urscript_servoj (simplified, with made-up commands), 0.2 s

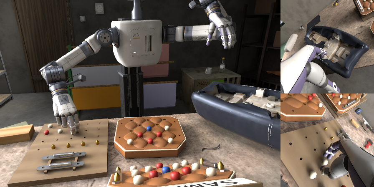R joints 6 62 2 99 65 -65 -3, 522 -473 33, 0 0 -100, 99 17 0, 27, tips 15 26 124, 24 68 125, 7 68 125, -10 40 66, -22 39 59. L joints 92 45 -59 111 69 -102 56, 541 189 311, 0 0 -100, -100 0 0, 96, tips 15 12 123, 21 -106 124, 4 -106 125, -13 -107 122, -28 -104 102. Torso joints 694. Base. Camera 1253 -477 436, -86 35 -36, 38 92 -2
right: servoj([0.1106, 1.0838, 0.0361, 1.7239, 1.1409, -1.1390, -0.0536])
right: rq_move(182)
right: set_thumb([0.015, 0.026, 0.124])
right: set_index([0.024, 0.068, 0.125])
right: set_middle([0.007, 0.068, 0.125])
right: set_ring([-0.010, 0.040, 0.066])
right: set_little([-0.022, 0.039, 0.059])
left: servoj([1.6003, 0.7890, -1.0228, 1.9287, 1.1994, -1.7857, 0.9813])
left: rq_move(0)
left: set_thumb([0.015, 0.012, 0.123])
left: set_index([0.021, -0.106, 0.124])
left: set_middle([0.004, -0.106, 0.125])
left: set_ring([-0.013, -0.107, 0.122])
left: set_little([-0.028, -0.104, 0.102])
set_torso([0.694])
set_base([0.000, 0.000, 0.0000])

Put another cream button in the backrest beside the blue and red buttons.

right: rq_move(206)
right: set_thumb([0.015, 0.031, 0.124])
right: set_index([0.024, 0.063, 0.125])
right: set_middle([0.007, 0.063, 0.125])
